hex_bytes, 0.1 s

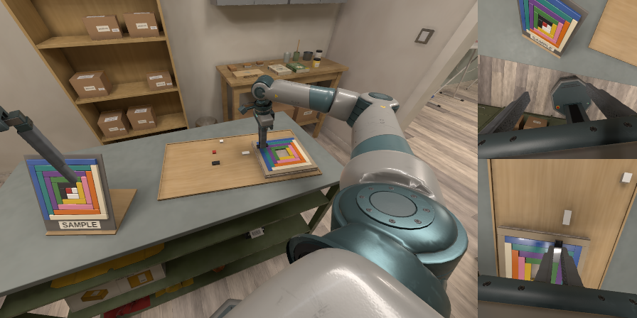R 108 510 629, 8 100 2, -19 0 98, 16. L -376 257 176, 0 100 0, 77 0 64, 128. Base. Head -40 44. Camera 1440, 0 70 72, 100 0 0

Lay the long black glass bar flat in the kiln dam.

7167CB8158067D87FFFFF800800800800800800000800800800800800
